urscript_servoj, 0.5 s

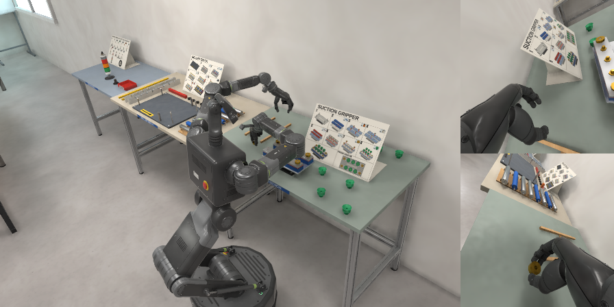R joints 97 -8 -89 82 76 -56 23, 402 253 914, 1 0 -100, 32 95 0, 21, tips 15 27 124, 24 64 126, 6 64 125, -10 40 59, -21 40 53. L joints 123 43 -112 67 126 -61 -28, 621 261 1042, 0 -1 -100, -70 71 -1, 47, tips 15 -16 124, 24 -77 125, 6 -77 125, -10 -41 66, -22 -40 59. Torso joints 226. Base. Camera -577 -1288 2066, 39 74 -55, 85 -52 -11
servoj([1.6888, -0.1440, -1.5543, 1.4344, 1.3333, -0.9829, 0.4066]) # right
rq_move(198) # right
set_thumb([0.015, 0.027, 0.124]) # right
set_index([0.024, 0.064, 0.126]) # right
set_middle([0.006, 0.064, 0.125]) # right
set_ring([-0.010, 0.040, 0.059]) # right
set_little([-0.021, 0.040, 0.053]) # right
servoj([2.1437, 0.7559, -1.9555, 1.1742, 2.1939, -1.0642, -0.4897]) # left
rq_move(131) # left
set_thumb([0.015, -0.016, 0.124]) # left
set_index([0.024, -0.077, 0.125]) # left
set_middle([0.006, -0.077, 0.125]) # left
set_ring([-0.010, -0.041, 0.066]) # left
set_little([-0.022, -0.040, 0.059]) # left
set_torso([0.226])
set_base([0.000, 0.000, 0.0000])

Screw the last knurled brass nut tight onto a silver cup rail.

servoj([1.7634, 0.1634, -1.4260, 1.6747, 1.5621, -1.0849, 0.1840]) # right
rq_move(238) # right
set_thumb([0.016, 0.038, 0.121]) # right
set_index([0.023, 0.058, 0.123]) # right
set_middle([0.006, 0.058, 0.123]) # right
set_ring([-0.011, 0.042, 0.056]) # right
set_little([-0.021, 0.041, 0.051]) # right
servoj([2.1418, 0.7571, -1.9554, 1.1736, 2.1944, -1.0641, -0.4919]) # left
set_thumb([0.016, -0.016, 0.124]) # left
set_index([0.024, -0.078, 0.125]) # left
set_little([-0.022, -0.040, 0.060]) # left
